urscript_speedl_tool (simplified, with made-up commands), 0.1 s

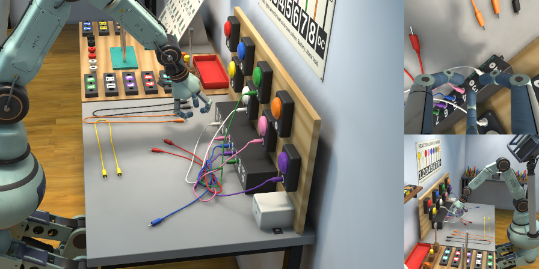R 18 894 1620, 37 91 21, 78 -42 46, 30, tips 0 -23 133, 20 11 133, -20 11 133. Base. Camera 988, 2 52 86, 100 -4 0

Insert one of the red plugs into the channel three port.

speedl(in_tool([-0.001, -0.050, -0.038, 0.22, 0.50, -1.15]), a=5)
rq_move(202)
set_thumb([0.000, 0.000, 0.000])
set_index([0.000, 0.000, 0.000])
set_middle([0.000, 0.000, 0.000])
set_base([0.000, 0.000, 0.00])
